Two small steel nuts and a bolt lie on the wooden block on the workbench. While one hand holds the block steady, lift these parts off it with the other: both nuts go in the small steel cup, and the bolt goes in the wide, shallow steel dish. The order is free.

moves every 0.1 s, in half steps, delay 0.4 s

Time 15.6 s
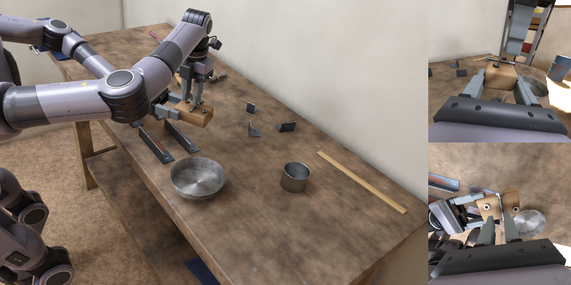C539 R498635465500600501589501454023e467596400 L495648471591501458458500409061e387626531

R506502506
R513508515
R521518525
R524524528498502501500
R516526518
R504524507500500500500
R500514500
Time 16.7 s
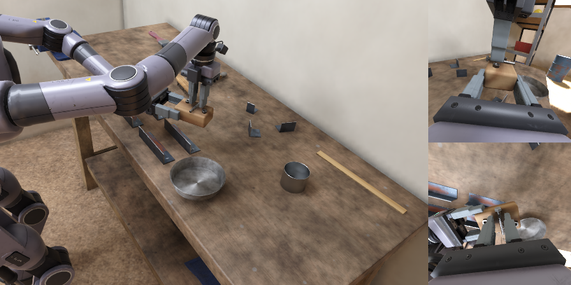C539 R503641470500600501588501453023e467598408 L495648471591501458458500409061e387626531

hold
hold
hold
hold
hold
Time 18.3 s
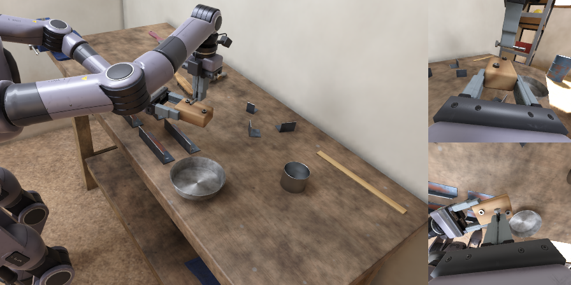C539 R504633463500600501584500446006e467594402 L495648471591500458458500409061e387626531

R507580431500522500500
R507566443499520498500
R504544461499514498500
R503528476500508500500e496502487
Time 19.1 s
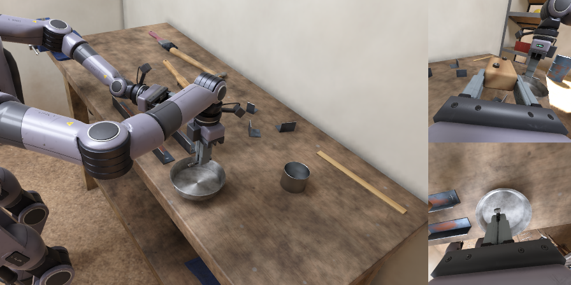C539 R508659428500600500557500418006e464607372 L495648471591501458458500409061e387626531

hold
R498510501
R498522501
R499538498498500501500
R499546498
R499542498
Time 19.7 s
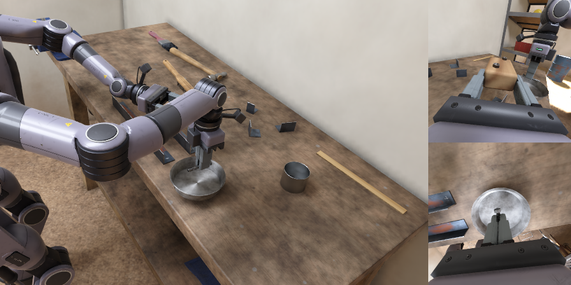C539 R509661427500600500556500417006e463606371 L495648471591501458458500409061e387626531

R499530498499500498510
R499516498
hold
hold
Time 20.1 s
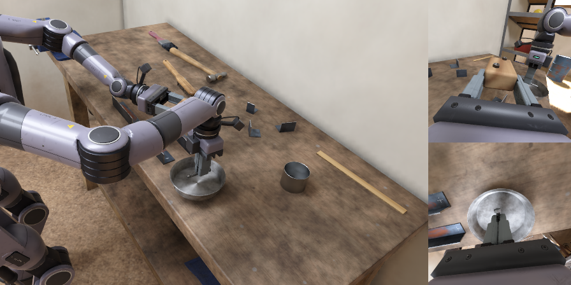C539 R508668427499600500556500417006e464609371 L495648471591501458458500409061e387626531

hold
hold
hold
hold
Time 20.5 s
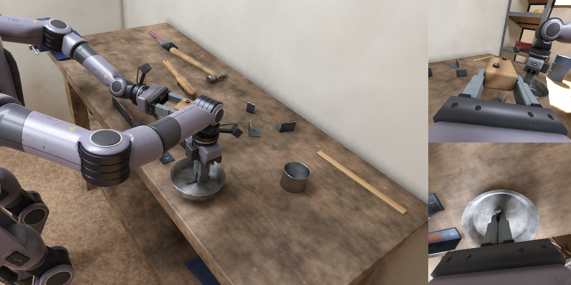C539 R508673427500600499556499417011e464610371 L495648471591501458458500409061e387626531

R500486500
R500470500
R499444503
R498424507501500502508
R493410525
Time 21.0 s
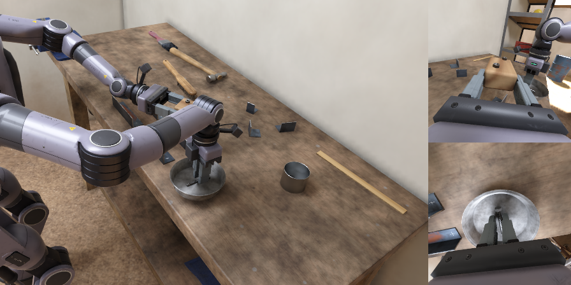C539 R508672427500600499556499417016e464610371 L495648471591501458458500409061e387626531

R490408547500502500500
R484408568500504500500
R480410582
R477418591500504500500e512458578
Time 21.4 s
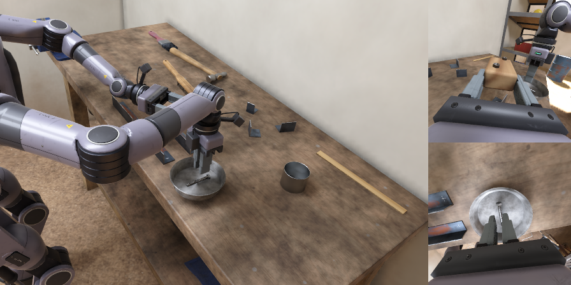C539 R508662427500600500556500417016e464607371 L495648471591501458458500409061e387626531

R474426601503504501500e505454582
R472444610503506501500e503464594
R471464612
R474492601500504500500
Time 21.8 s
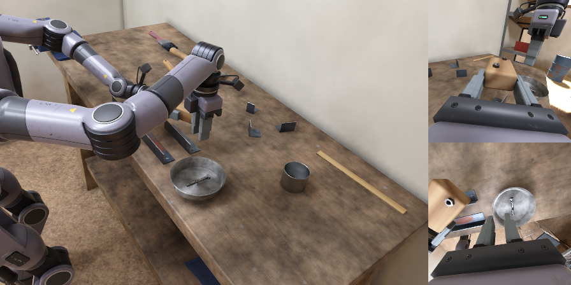C539 R505642440500600500554500416024e466600381 L495648471591501458458500409061e387626531

R479514580502504499500
R489528545
R497528518
R501518502
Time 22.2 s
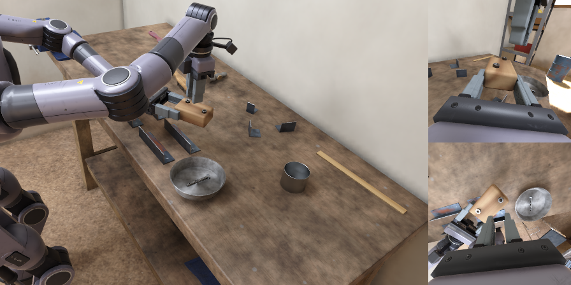C539 R499630463499600501551501414024e467593401 L495648471591501458458500409061e387626531

hold
hold
hold
hold
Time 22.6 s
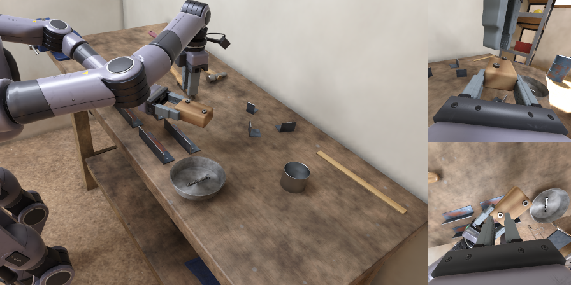C539 R496634474499600501550502413024e466594410 L495648471591501458458500409061e387626531

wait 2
R500512500498500501500
R500526500
R500534500498500501500
R500530500498502501500
R500518500
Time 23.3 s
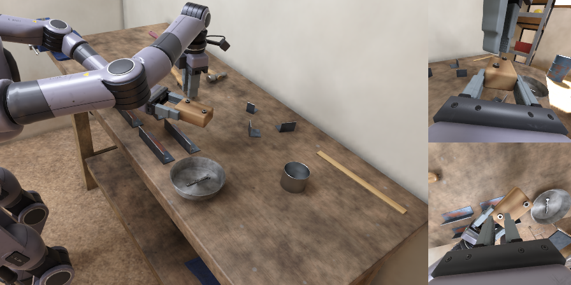C539 R496635474499600502550502413024e466594409 L495648471591501458458500409061e387626531

hold
R500502500
R500500500500500500476
R500500500
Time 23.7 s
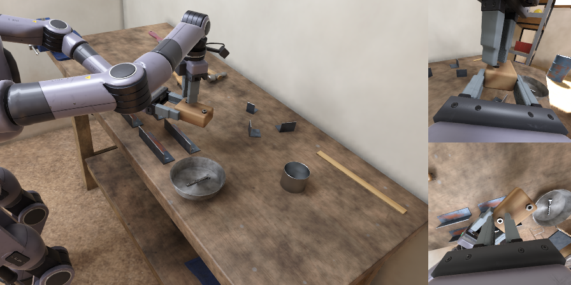C539 R496641474499600500549501413024e467597410 L495648471591501458458500409061e387626531

hold
hold
hold
hold
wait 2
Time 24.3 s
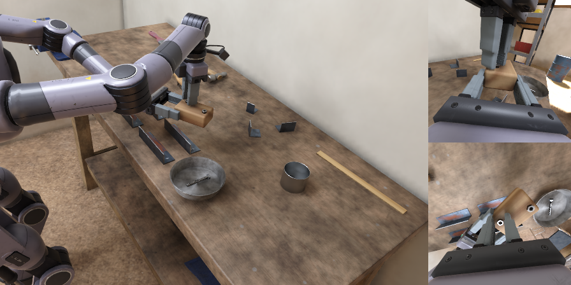C539 R496642474499600500549501413024e467597410 L495648471591501458458500409061e387626531

R500488500
R502474499
R513454494501500496500
R529444486501502489500
R564462469505508477500
R594490453508512466500
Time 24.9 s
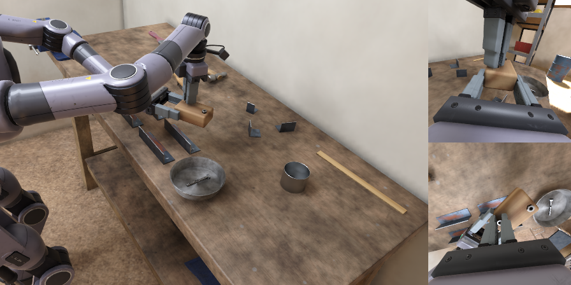C539 R496641474498600500549501413012e467597410 L495648471591501458458500409061e387626531

R614508442510512459500
R618514441509512457500
R615518444511512456500
R616524442511512456500
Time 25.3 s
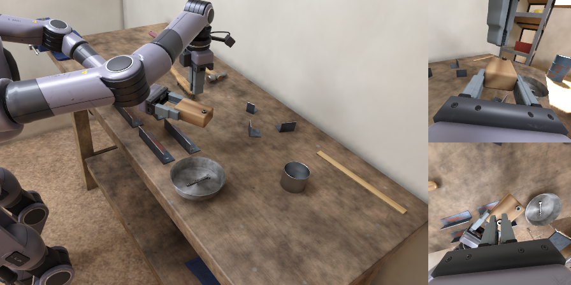C539 R503631471507600502547498412012e466593408 L494648471591500458458500409061e387626531

R614532443514510458500
R611536446514510460500
R607544447514510460500
R605550447514510460500
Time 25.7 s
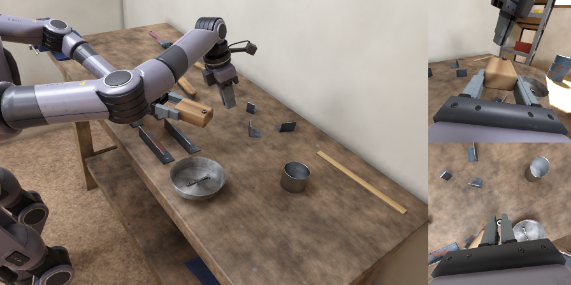C539 R528634459537593507537493407012e467595397 L495648471591501458458500409061e387626531

R602554446515508462500
R595552451516506463500
R583546457513506469500
R567538466510504474500
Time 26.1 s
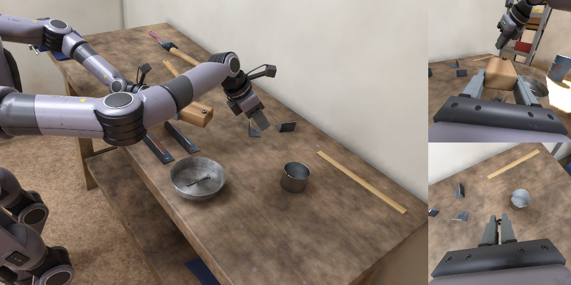C539 R551641448562577512527493404012e468602389 L495648471591501458458500409061e387626531

R547526477508504480500
R527516487506502487500
R511508496
hold
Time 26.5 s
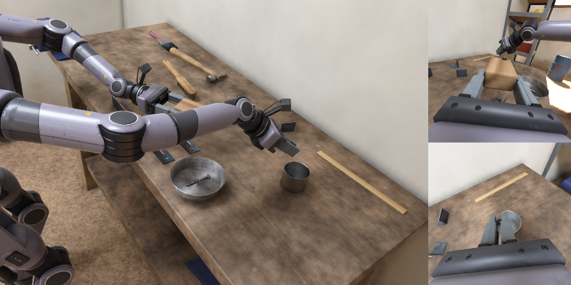C539 R571651437580557515521497402012e468612389 L495648471591501458458500409061e387626531

R500500500
hold
hold
R496504501499500509500
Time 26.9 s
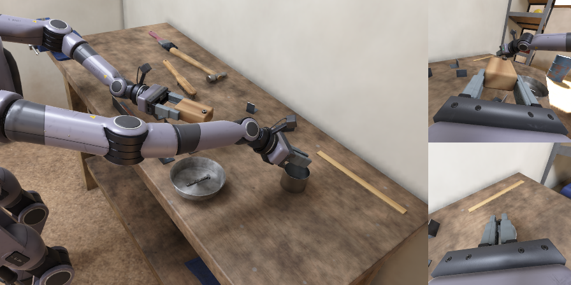C539 R579655434586548517519500402012e468617392 L495648471591501458458500409061e387626531

R491512505499500515500
R490528507498500520500
R494544506497500518500
R497544505497500511500
R501530502499500504510
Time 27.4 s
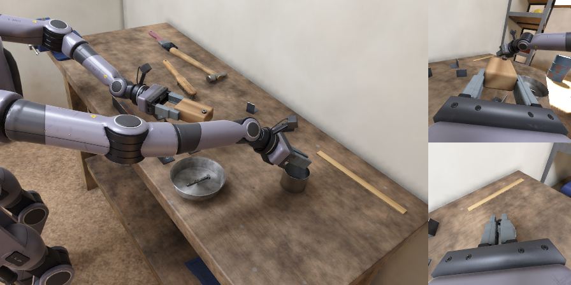C539 R578656434584552516519500402012e468616393 L495648471591501458458500409061e387626531

R502516499501500502506
R502506499500500500500
hold
hold
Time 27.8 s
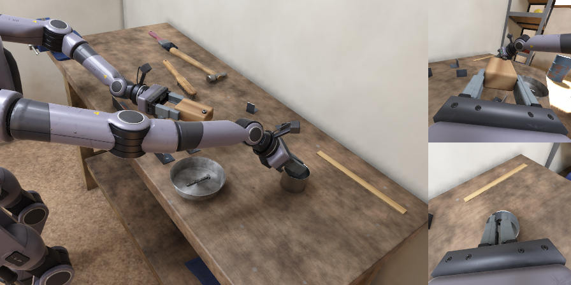C539 R577664435578560515519500402012e468619400 L495648471591501458458500409061e387626531

R499498498
hold
hold
hold
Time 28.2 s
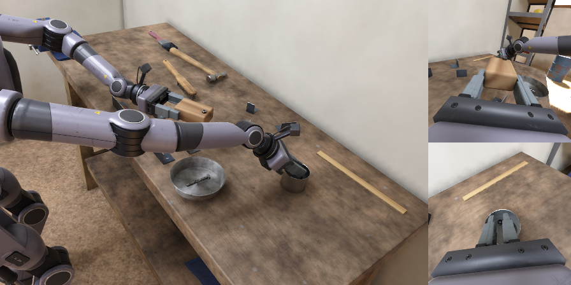C539 R578665435578560516519500402018e468620403 L495648471591501458458500409061e387626531

R496488501
R492474501500500500505
R481454500499500503500
R468440506499500509500e500450448
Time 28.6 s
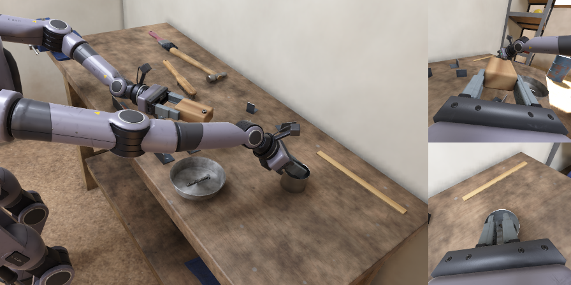C539 R578665435578560515519500402018e468620402 L495648471591501458458500409061e387626531

R439440520496500520500
R415448536492498534500
R397454546490498541500
R392458549491498545500
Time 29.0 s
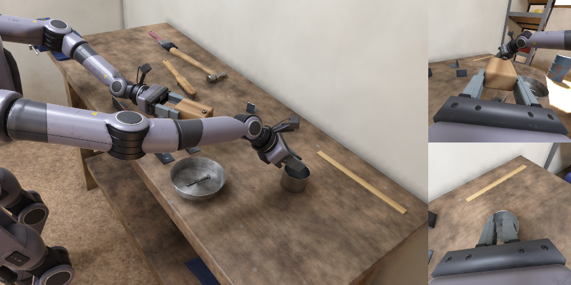C539 R575658435577562515519500402023e468616396 L495648471591501458458500409061e387626531

R389458548492496547500
R388456551490496547500
R389456552489496545500
R387454553492496547500
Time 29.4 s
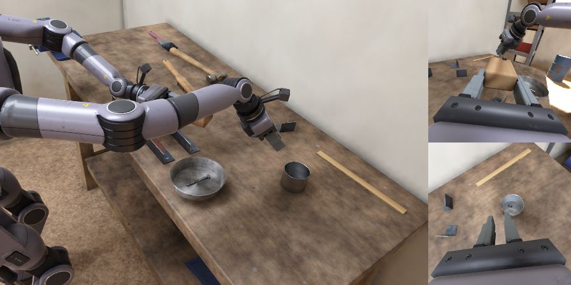C539 R556648442561579512520499402023e468605389 L495648471591501458458500409061e387626531

R387454549492496547500
R391458547491496545500
R408478542493498538500
R431500533497498528500
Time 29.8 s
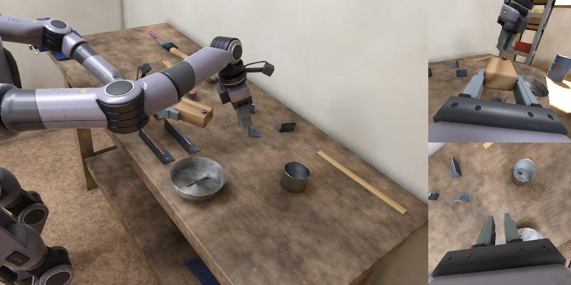C539 R533638452532595506523499403023e468598395 L495648471591501458458500409061e387626531

R459518517497498518500
R483524507
R497518503
hold
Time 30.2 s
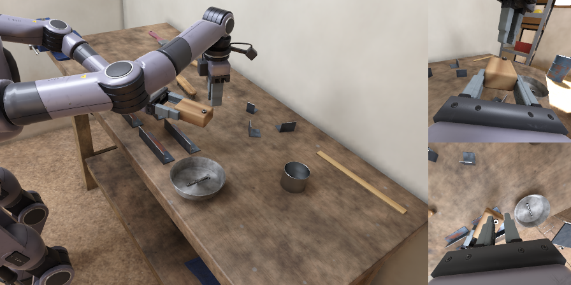C539 R512632461504600501525500403023e467593404 L495648471591501458458500409061e387626531

hold
hold
hold
hold
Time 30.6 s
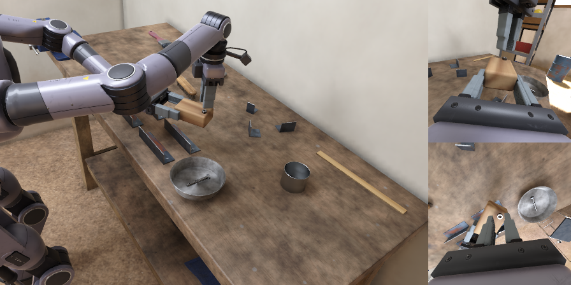C539 R509636462499600500526500403023e467595406 L495648471591501458458500409061e387626531

hold
R500512500502500499500
R501524502
R501530502502500499500
R501528502502500499500
R500516500
R500506500502500499500
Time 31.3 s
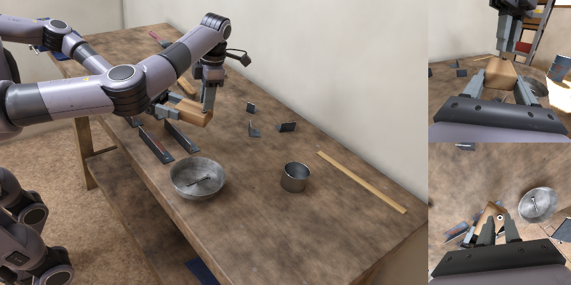C539 R509637462499600501526501403023e467596405 L495648471591501458458500409061e387626531

hold
R500500500500500500477
hold
hold
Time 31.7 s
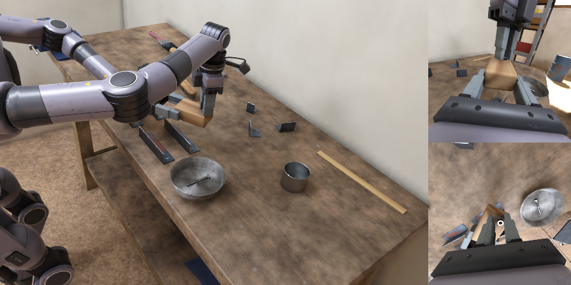C539 R509642462499600502526502403023e468598404 L495648471591501458458500409061e387626531

hold
hold
hold
R500486500
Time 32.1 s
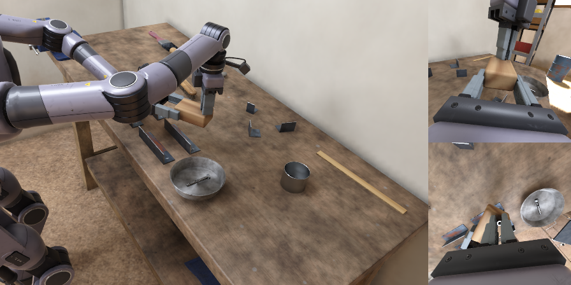C539 R509642462499600502526502403012e468598404 L495648471591501458458500409061e387626531

R503472497
R520458491502502493500
R543458482503502482500
R575488465507502468500
R605526454507504458500
R620546447508504453500
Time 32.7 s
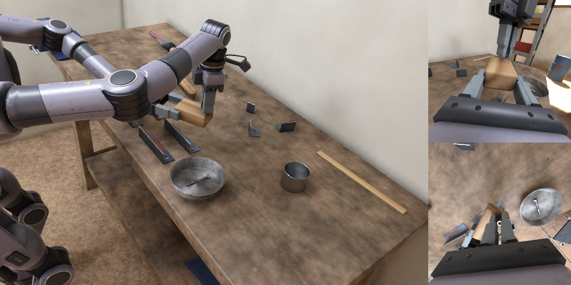C539 R509639462499600502526502403012e468597404 L495648471591501458458500409061e387626531

R623548446509504449500
R621546446509504449500
R620544447509504449500e499530465
R620544447509502451500
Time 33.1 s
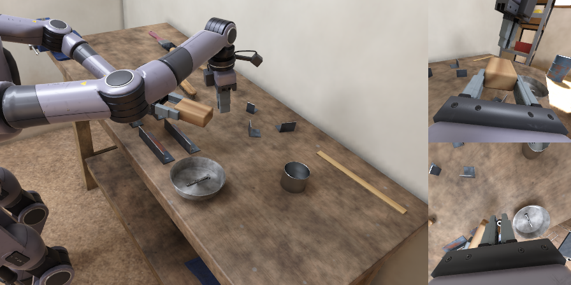C539 R524636456519598506524501403012e468596399 L495648471591501458458500409061e387626531

R616542448509502451500
R600538453509502455500
R583530463507502464500
R559520473507502475500
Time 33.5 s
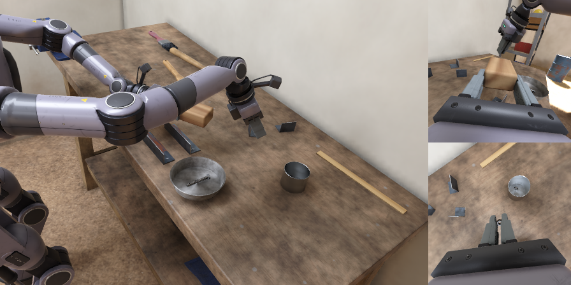C539 R550646445553584511521499402012e468603390 L495648471591501458458500409061e387626531

R535512485505500484500
R515506493501500491500
R506502498
hold
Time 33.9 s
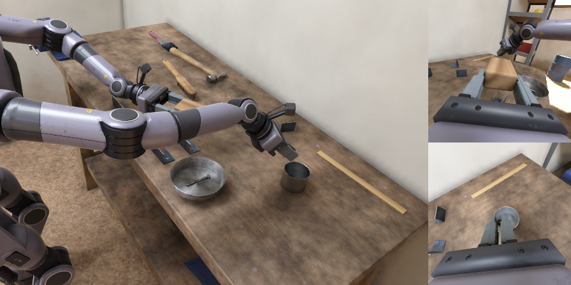C539 R571654436576564515520500402012e468611390 L495648471591501458458500409061e387626531

hold
hold
R501508502
R503518503
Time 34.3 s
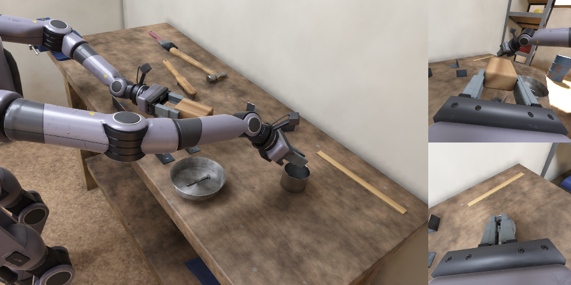C539 R576655433580557516519500402012e468614392 L495648471591501458458500409061e387626531

R506532504501500502500
R508540504
R508536504501500502500
R505524503501500502510
R501512502501500502506
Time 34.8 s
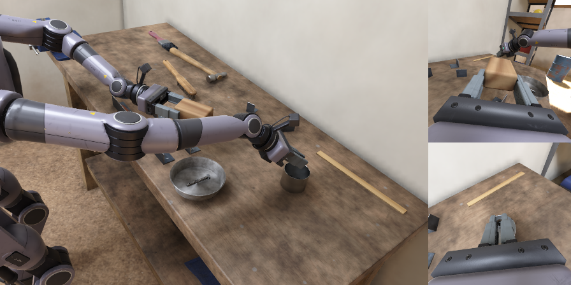C539 R576657434580557516519500402012e468615394 L495648471591501458458500409061e387626531

hold
R500500500
hold
hold
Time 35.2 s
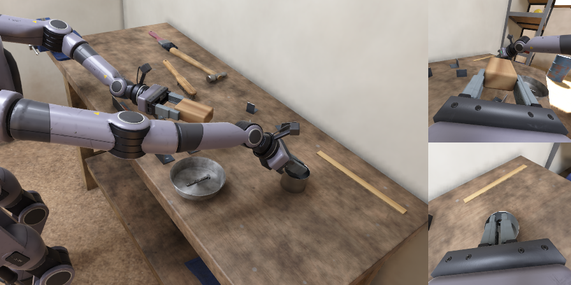C539 R578664435579559516519501402012e468619400 L495648471591501458458500409061e387626531

hold
hold
hold
R497488499
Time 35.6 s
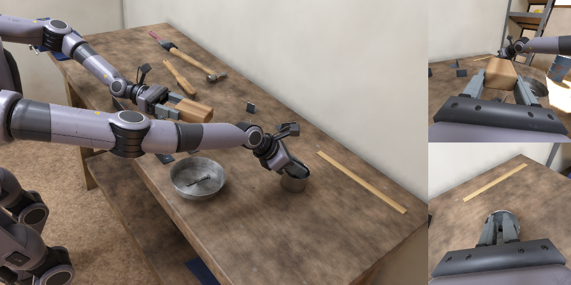C539 R578665435579559516519501402018e468620401 L495648471591501458458500409061e387626531

R491472499500500500540
R480450502501502502540
R461438508502506508540
R433440526506512519540
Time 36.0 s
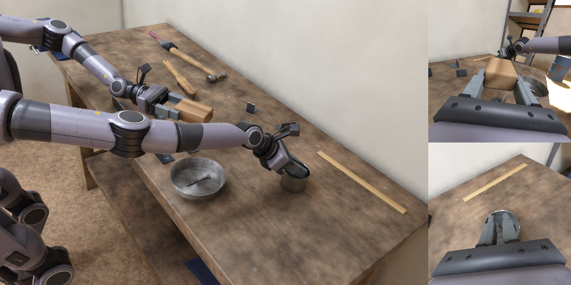C539 R578665435579559516519501402018e468620401 L495648471591501458458500409061e387626531

R406452541507518529540
R392458551509522535524
R391462552508524537500e500460506
R389462552506526538500e500462521
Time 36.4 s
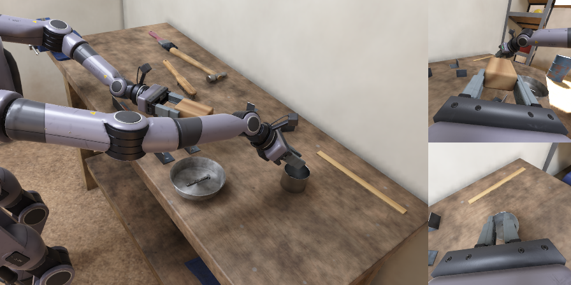C539 R573656436578561515517502402036e468613392 L495648471591501458458500409061e387627531

R385462556505526536500e501464529
R384462556503526537500e499466536
R383460554503528535500
R384458556501530535500
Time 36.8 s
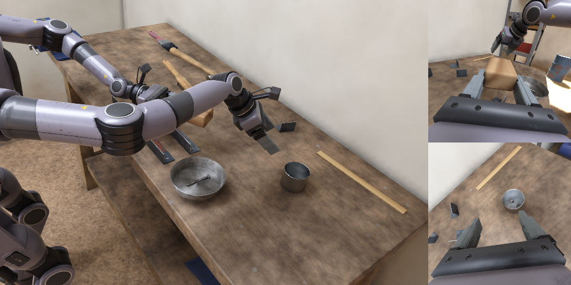C539 R552646445564576508501510400082e468604387 L495648471591501458458500409061e387626531

R389462554498530534500
R407482544497526530500
R427502534497520524500
R462518519498512513500
